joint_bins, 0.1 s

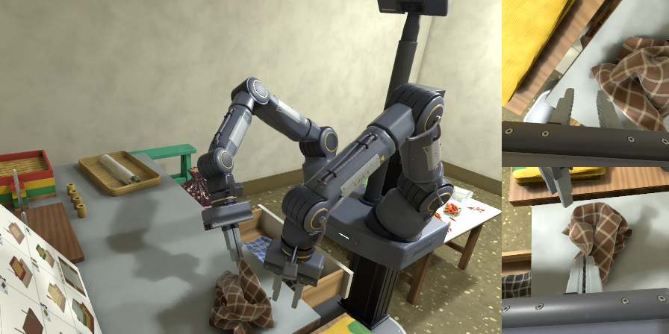R joints -2 58 24 70 -8 47 -68, 590 61 876, 6 59 -80, 100 -6 3, 2. L joints -13 44 -19 79 -4 57 34, 561 206 851, 1 -6 -100, 54 -84 6, 32. Torso joints 444. Base. Camera 997 605 1390, -57 -72 -39, -80 59 7

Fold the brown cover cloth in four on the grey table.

128 128 128 127 128 129 128 4 124 132 126 130 127 123 136 74 128 128 128 128
